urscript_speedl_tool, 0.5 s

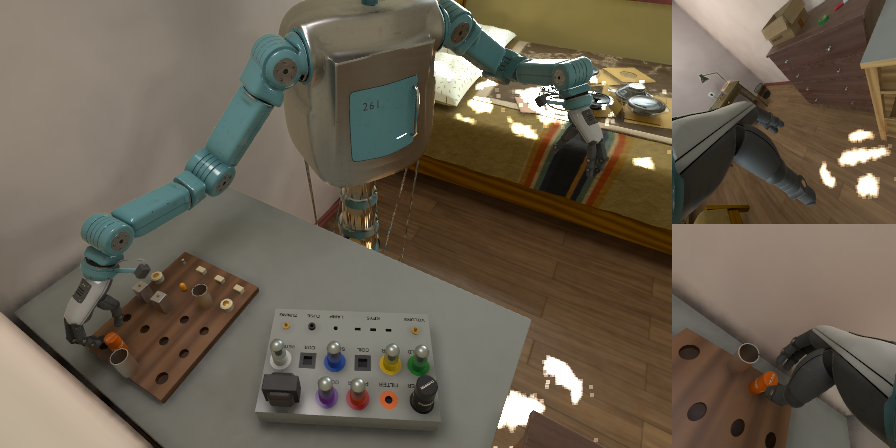R -504 709 422, 0 100 0, -62 0 -79, 37, tips 15 21 124, 24 73 125, 6 73 125. L 614 611 851, 0 100 0, -47 0 88, 96, tips 15 12 123, 21 -106 124, 4 -106 125. Base. Camera 816, -2 70 72, 100 3 0

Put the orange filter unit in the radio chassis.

speedl(in_tool([-0.002, 0.000, 0.052, -0.01, 0.00, 0.00]), a=5) # right
rq_move(158) # right
set_thumb([0.000, 0.000, 0.000]) # right
set_index([0.000, 0.000, 0.000]) # right
set_middle([0.000, 0.000, 0.000]) # right
speedl(in_tool([0.000, 0.000, 0.000, 0.00, 0.00, 0.00]), a=5) # left
rq_move(0) # left
set_thumb([0.000, 0.000, 0.000]) # left
set_index([0.000, 0.000, 0.000]) # left
set_middle([0.000, 0.000, 0.000]) # left
set_base([0.000, 0.000, 0.000])
